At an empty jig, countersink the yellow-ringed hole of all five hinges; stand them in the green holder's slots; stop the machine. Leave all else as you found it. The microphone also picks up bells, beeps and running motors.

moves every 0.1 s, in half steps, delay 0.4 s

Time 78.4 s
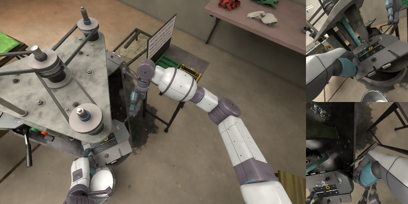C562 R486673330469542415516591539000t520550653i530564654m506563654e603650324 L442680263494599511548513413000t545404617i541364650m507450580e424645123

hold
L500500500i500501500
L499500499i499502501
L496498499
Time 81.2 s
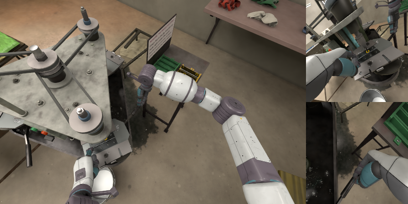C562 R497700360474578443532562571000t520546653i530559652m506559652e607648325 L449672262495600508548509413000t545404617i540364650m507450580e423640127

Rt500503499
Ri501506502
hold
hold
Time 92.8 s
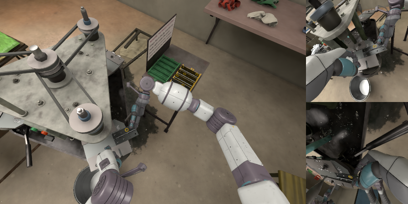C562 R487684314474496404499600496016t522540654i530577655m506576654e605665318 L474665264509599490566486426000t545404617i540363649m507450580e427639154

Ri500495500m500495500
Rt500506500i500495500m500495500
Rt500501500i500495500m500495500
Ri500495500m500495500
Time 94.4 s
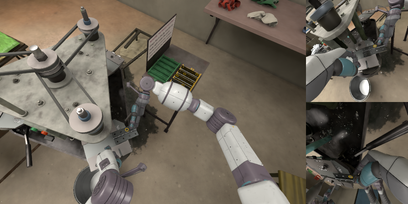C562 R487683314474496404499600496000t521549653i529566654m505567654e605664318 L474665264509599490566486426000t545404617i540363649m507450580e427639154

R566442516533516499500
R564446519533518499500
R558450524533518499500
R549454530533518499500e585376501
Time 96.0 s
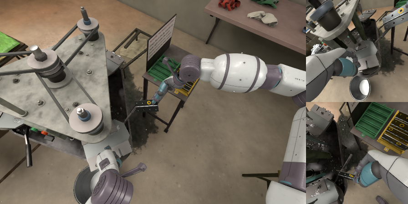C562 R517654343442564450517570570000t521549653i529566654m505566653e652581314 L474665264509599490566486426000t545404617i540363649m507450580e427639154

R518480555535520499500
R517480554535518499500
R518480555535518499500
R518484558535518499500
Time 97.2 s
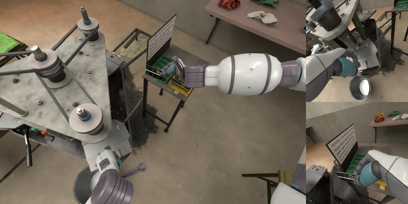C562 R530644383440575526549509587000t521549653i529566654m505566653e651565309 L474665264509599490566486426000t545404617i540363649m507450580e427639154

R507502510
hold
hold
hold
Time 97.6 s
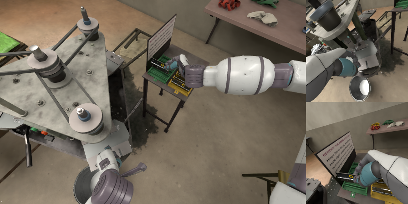C562 R535646393442572537553501585000t521549653i529566654m505566653e652569310 L474665264509599490566486426000t545404617i540363649m507450580e427639154

R500498500
hold
hold
hold
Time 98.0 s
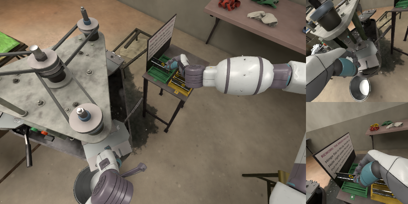C562 R535646394442572537554500584000t521549653i529566654m505566653e652570311 L474665264509599490566486426000t545404617i540363649m507450580e427639154

hold
hold
hold
Rt501517494
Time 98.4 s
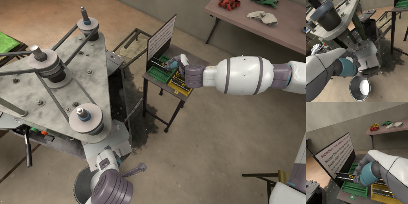C562 R535646394442572537554500584000t521549653i529566654m505566653e652570311 L474665264509599490566486426000t545404617i540363649m507450580e427639154

hold
hold
hold
hold
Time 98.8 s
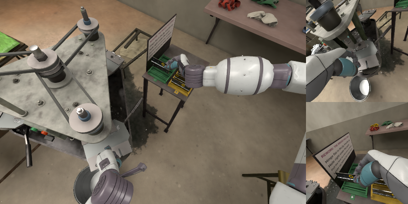C562 R535646394442572537554500584000t521549653i529566654m505566653e652570311 L474665264509599490566486426000t545404617i540363649m507450580e427639154

R496524499503500497500
R493546499506500494500
R493560499506500494500
R497546500e491530514
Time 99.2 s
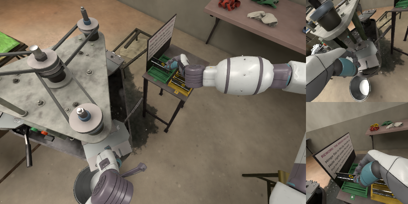C562 R535646394442572537554500584000t521549653i529566654m505566653e652570311 L474665264509599490566486426000t545404617i540363649m507450580e427639154

R501526499e497512506
hold
hold
hold
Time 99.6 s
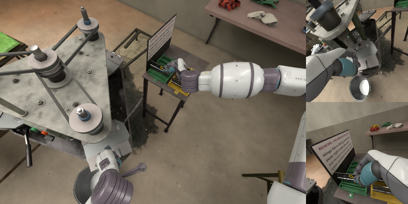C562 R534656394444573539554496584000t521549653i529566654m505566653e650578314 L474665264509599490566486426000t545404617i540363649m507450580e427639154

hold
hold
hold
hold
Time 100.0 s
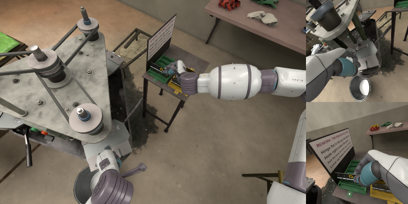C562 R535657393444573540554496584000t521549653i529566654m505566653e650578314 L474665264509599490566486426000t545404617i540363649m507450580e427639154

hold
hold
hold
hold
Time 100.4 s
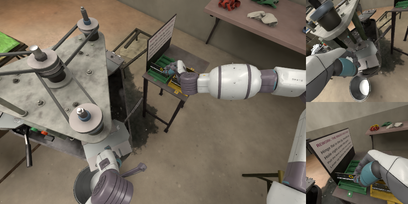C562 R535657393444573540554496584000t521549653i529566654m505566653e650578314 L474665264509599490566486426000t545404617i540363649m507450580e427639154

hold
hold
hold
hold
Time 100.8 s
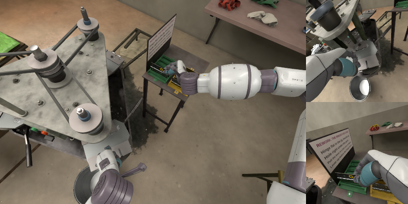C562 R535657393444573540554496584000t521549653i529566654m505566653e650578314 L474665264509599490566486426000t545404617i540363649m507450580e427639154

hold
R499500499501500499500
R497502497
R499506499
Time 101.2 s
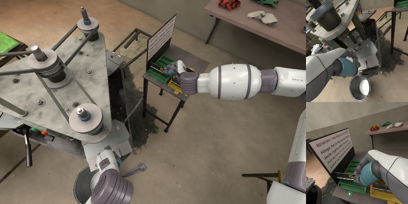C562 R535657394444573540554496584000t521549653i529566654m505566653e650578314 L474665264509599490566486426000t545404617i540363649m507450580e427639154

R500508500t500516493i500489495m501496498
R500510500
R497510500
R497512500
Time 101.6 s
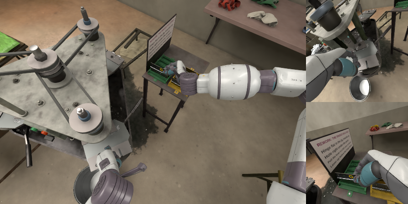C562 R534658393445573540554495584000t521549653i529566654m505566653e650579315 L474665264509599490566486426000t545404617i540363649m507450580e427639154

R499512501501500501500
R500512500503500500500
R500512500
R500516500
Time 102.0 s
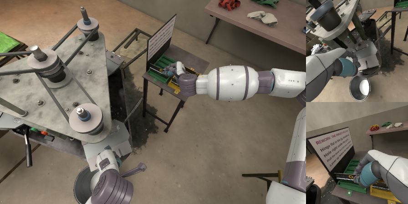C562 R534660393445573540554495584000t521549652i530566653m506567653e650581316 L474665264509599490566486426000t545404617i540363649m507450580e427639154

R500500500
R499496501
R497496503500500500500
hold
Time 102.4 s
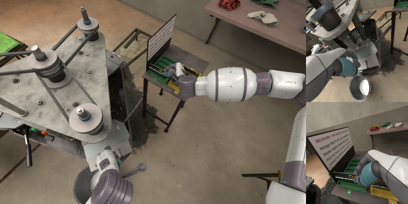C562 R534661393445572541554494584000t521549652i530566653m506567653e650583316 L474665263509599490566487426000t545404617i540363649m507450580e427639154

hold
hold
hold
hold
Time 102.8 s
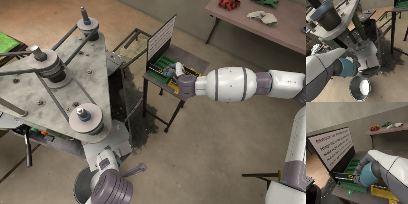C562 R534661393444572541554494584000t521549652i530566653m506567653e650583316 L474665263509599490566486426000t545404617i540363649m507450580e427639154

hold
hold
hold
hold
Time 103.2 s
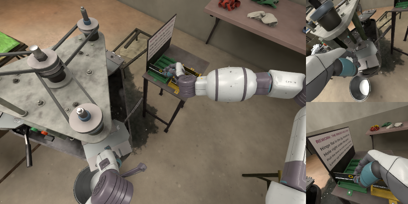C562 R534661393444572541554494584000t521549652i530566653m506567653e650583316 L474665264509599490566486426000t545404617i540363649m507450580e427639154

hold
hold
hold
hold
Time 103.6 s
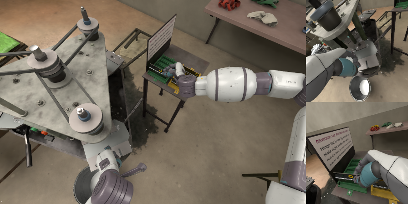C562 R534661393445572541554494584000t521549652i530566653m506567653e650583316 L474665264509599490566486426000t545404617i540363649m507450580e427639154

hold
Rt501516495i500490497m500494498
R501498499500502500500
R506494497500506503500
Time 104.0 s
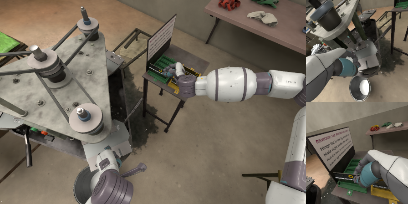C562 R534661393444572541554494584000t521549652i530566653m506567653e650583316 L474665264509599490566486426000t545404617i540363649m507450580e427639154

R507492496501510504500
R507490496501510504500
R504492496501508504500
hold
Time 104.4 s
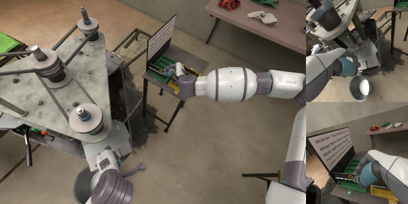C562 R534660393445572542556494583000t521549653i530566654m506567654e650582316 L474665264509599490566486426000t545404617i540363649m507450580e427639154

hold
R500498500
hold
hold
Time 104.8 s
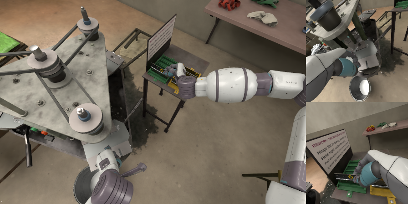C562 R535659393445570545560495580000t521549653i530566654m506567654e650583316 L474665264509599490566486426000t545404617i540363649m507450580e427639154

hold
hold
hold
hold
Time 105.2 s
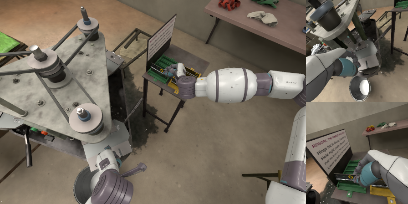C562 R535659393445570545560495580000t521549653i530566654m506567654e650583316 L474665264509599490566486426000t545404617i540363649m507450580e427639154

hold
hold
hold
hold
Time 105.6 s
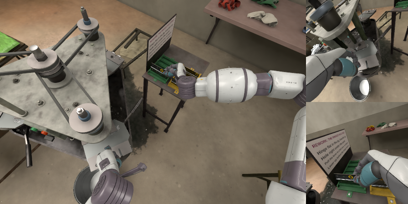C562 R535659393445570545560495580000t521549653i530566654m506567654e650583316 L474665264509599490566486426000t545404617i540363649m507450580e427639154

hold
hold
hold
R499496501500500497500
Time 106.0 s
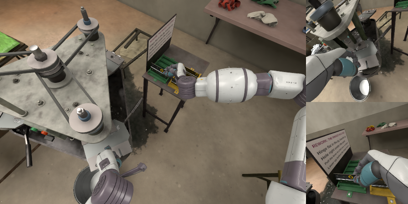C562 R535659393445570545560495580000t521549653i530566654m506567654e650583316 L474665264509599490566486426000t545404617i540363649m507450580e427639154

R493492504497500491500
R493492504497500489500
R494500503
R499508501500500497500
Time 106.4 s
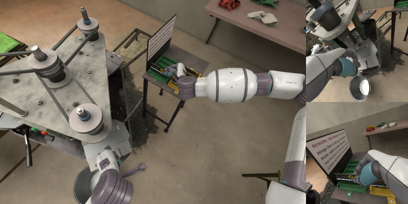C562 R535659393446571545560495580000t521549653i530566654m506567654e650583316 L474665264509599490566486426000t545404617i540363649m507450580e427639154

R499510501
R497510500
R497510500501500501500
R499510501
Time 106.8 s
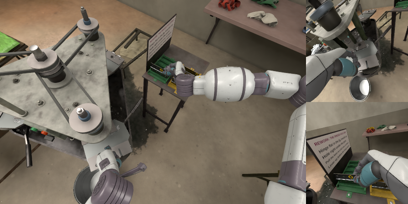C562 R534659393450574544560493580000t521549653i530566654m506567654e649587317 L474665264509599490566486426000t545404617i540363649m507450580e427639154

R500512500503500500500
R501512499t502516494i499489495m501494497
R501512499
R500510500501500501500
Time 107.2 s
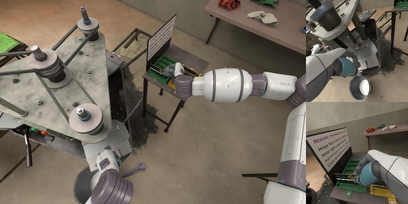C562 R534661394450574545560493580000t521549653i530566654m506567654e649589318 L474665264509599490566486426000t545404617i540363649m507450580e427639154

hold
hold
R500500500
hold
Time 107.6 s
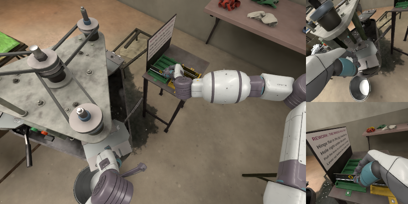C562 R534663394450573546560491580000t521549653i530566654m506566653e649591318 L474665264509599490566486426000t545404617i540363649m507450580e427639154

hold
hold
hold
hold
